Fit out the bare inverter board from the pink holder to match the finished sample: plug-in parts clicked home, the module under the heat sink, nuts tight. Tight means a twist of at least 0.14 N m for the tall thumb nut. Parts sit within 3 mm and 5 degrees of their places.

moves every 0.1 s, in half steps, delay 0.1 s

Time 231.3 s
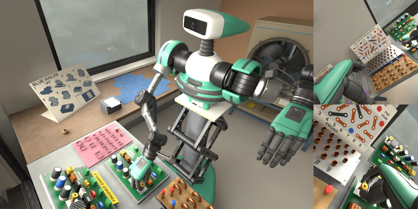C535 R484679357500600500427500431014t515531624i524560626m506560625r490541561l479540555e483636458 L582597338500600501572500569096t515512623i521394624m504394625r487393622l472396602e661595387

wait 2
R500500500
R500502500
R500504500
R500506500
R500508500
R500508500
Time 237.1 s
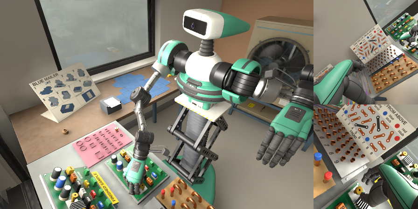C535 R481680354499600501463500407026t508524624i524565625m506565625r490540566l478539559e477634461 L582596338500600501572500569096t515512623i521394624m504394625r487393622l472396602e661595387

R551500513t511506500e504508508
R525498531t509509500
R489500541t502502500
R466500539t499500500
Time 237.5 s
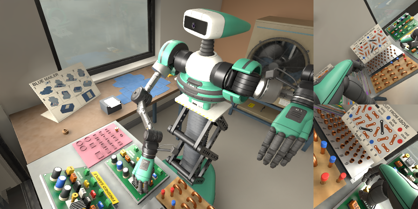C535 R490680357499600500463499407022t517529624i524566625m506566625r490540566l478539559e478635462 L582597338500600501572500569096t515512623i521394624m504394625r487393622l472396602e661595387

R443502526t498499500
R440504512m499491498
R450502490m499492497
R477500470i498493499m500498499
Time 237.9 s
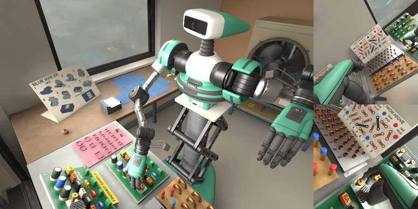C535 R480680360499600500463500407024t516528624i524568626m506566625r490540566l478539559e474635467 L582597338500600501572500569096t515512623i521394624m504394625r487393622l472396602e661595387

R511498459i500498500m500501500
R536498462
R552498477i500501500
R558500494
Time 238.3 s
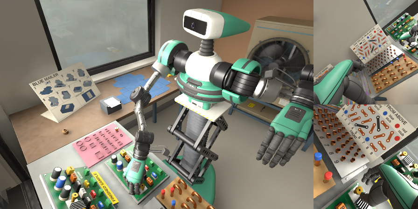C535 R483680354499600501463500407028t506522624i524565625m506566625r490540566l478539559e477633460 L582596338500600501572500569096t515512623i521394624m504394625r487393622l472396602e661595387

R551500513t511506500
R526500529t509509499
R489500541t502502499e473508537
R464500540t499500500e468500539
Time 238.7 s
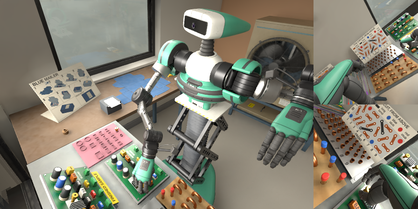C535 R490680357499600500463499407022t517529624i523566625m506566625r490540566l478539559e478636462 L582597338500600501572500569096t515512623i521394624m504394625r487393622l472396602e661595387

R443500526
R441502510m498491498
R452502491i499494499m499492498
R476500472t499500500i499493499m500498500
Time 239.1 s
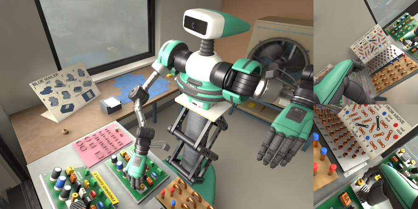C535 R480680360499600500463500407024t516528624i524568626m506566625r490540566l478539559e474635467 L582597338500600501572500569096t515512623i521394624m504394625r487393622l472396602e661595387

R511498459i500499500m500501500
R536498460
R552498477m500501500
R558500494t505503500
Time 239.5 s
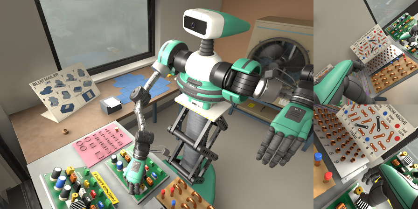C535 R482680354499600501463500407026t507524624i524565625m506566625r490540566l478539559e476633461 L582597338500600501572500569096t515512623i521394624m504394625r487393622l472396602e661595387

R551500513t512506500
R526500529t510509499
R489500541t502502500
R466500540t499500500
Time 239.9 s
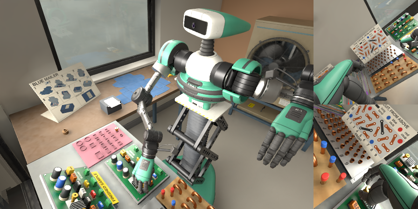C535 R489680358499600499464499407023t517529624i524566625m506568626r490540566l478539559e477636464 L582597338500600501572500569096t515512623i521394624m504394625r487393622l472396602e661595387

R445500526t498499500e470494527
R445502511m499491498
R474504495m500492498
R516502480i498493499m500498500
